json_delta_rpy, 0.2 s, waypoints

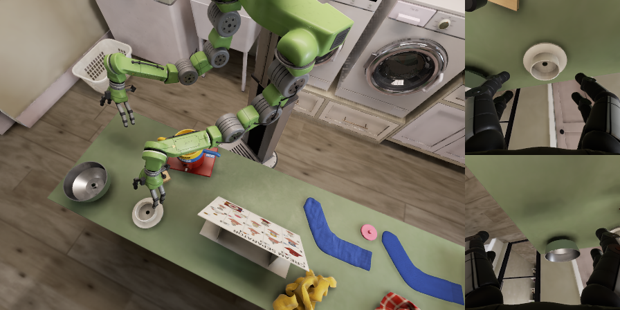R 662 -266 189, 45 10 -89, -23 97 0, 126, tips 19 -90 137, 18 89 137, -18 89 137, -18 -89 137. L 727 150 143, 46 10 -88, -21 98 1, 106, tips 19 61 147, 18 -61 147, -18 -60 147, -18 61 146. Base. Camera 615 551 1080, -28 -33 -90, -81 59 3

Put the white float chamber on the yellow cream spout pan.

{"right": {"position": {"x": 0.4, "y": 0.4, "z": -0.1}, "thumb": {"thumb_x": 0.0, "thumb_y": -0.2, "thumb_z": -0.1}, "index": {"index_x": 0.0, "index_y": 0.7, "index_z": 0.4}, "middle": {"middle_x": 0.0, "middle_y": 0.3, "middle_z": -0.1}, "ring": {"ring_x": 0.0, "ring_y": -0.4, "ring_z": 0.0}}, "left": {"position": {"x": 24.0, "y": 19.5, "z": -41.1}, "rotation": {"roll": -0.4, "pitch": -0.2, "yaw": -7.5}, "thumb": {"thumb_x": 0.0, "thumb_y": -0.4, "thumb_z": -0.1}, "index": {"index_x": 0.0, "index_y": -0.3, "index_z": -0.1}, "middle": {"middle_x": 0.0, "middle_y": -0.3, "middle_z": -0.1}, "ring": {"ring_x": 0.0, "ring_y": 0.4, "ring_z": 0.1}}}
